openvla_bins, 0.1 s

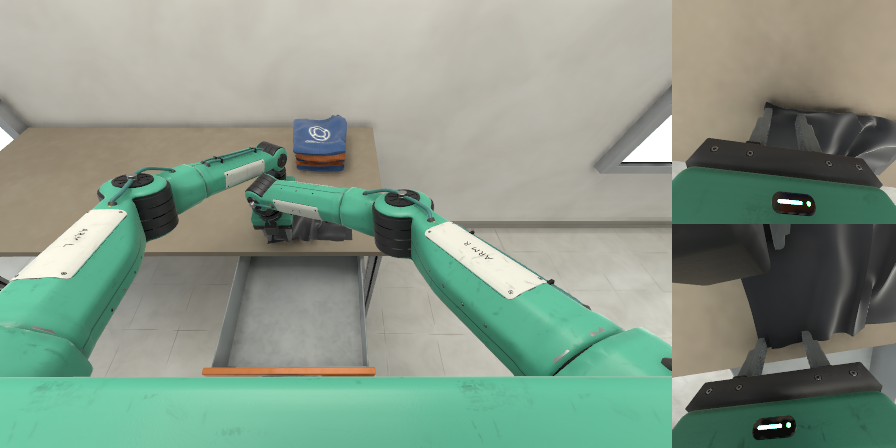R -178 39 851, 1 57 82, 100 -1 -1, 53. L -186 -55 923, -1 65 76, 100 0 1, 35. Base. Head 0 52. Camera 1519, 0 -61 -79

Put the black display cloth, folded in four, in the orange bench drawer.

128 128 129 128 128 128 122 128 128 129 128 128 128 82 128 128 128 128 128
